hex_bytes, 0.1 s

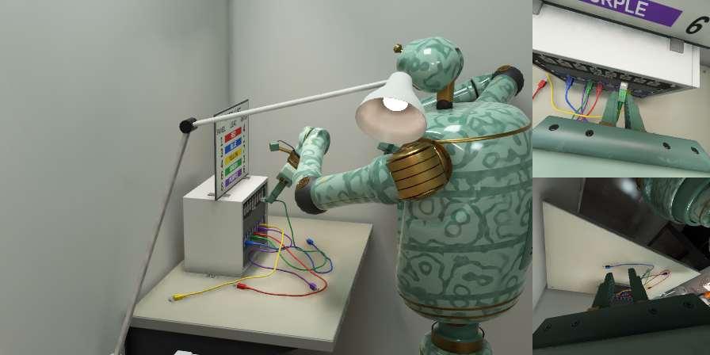R 357 502 2017, -41 89 -21, 46 0 -89, 26. L 20 534 1889, -55 82 14, 25 0 97, 13. Base. Camera 1534, 0 24 97, 100 0 0

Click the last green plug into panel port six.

800800800800800800C3F82D7FC817800800800FFE800800800
